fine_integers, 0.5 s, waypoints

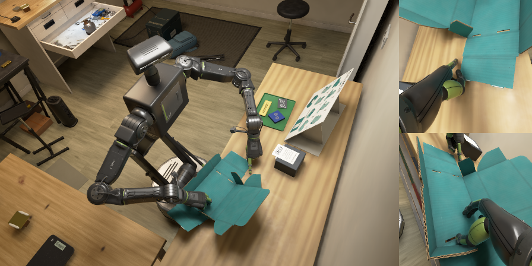R 379 -301 877, 0 1 -100, 82 58 1, 51, tips 15 14 124, 24 80 125, 6 80 125, -10 40 66, -22 39 60. L 493 57 864, -12 20 -97, -48 85 23, 0, tips 29 -85 80, 27 -147 93, 6 -40 64, -10 -38 58, -22 -38 54. Base. Camera 751 -705 2138, -36 49 -79, 87 47 -11
37883,-30085,87729,-14436,-27805,-175,5104,1521,1400,12431,2358,8045,12547,636,7961,12512,-1003,4021,6613,-2169,3911,5982,49288,5746,86429,7833,-29534,-3428,0,2908,-8484,8035,2707,-14687,9281,598,-4034,6436,-1036,-3773,5844,-2211,-3776,5436,0,0,0

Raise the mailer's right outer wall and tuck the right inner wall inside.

37726,-30273,87302,-13988,-27985,-122,6225,1121,591,12424,2283,8017,12544,633,8571,12617,-1010,3956,6604,-2148,3910,5994,47439,6127,86138,8133,-29403,-3478,0,2905,-8490,8038,2750,-14653,9339,601,-4033,6444,-1042,-3779,5817,-2192,-3776,5440,-2,-2,-2
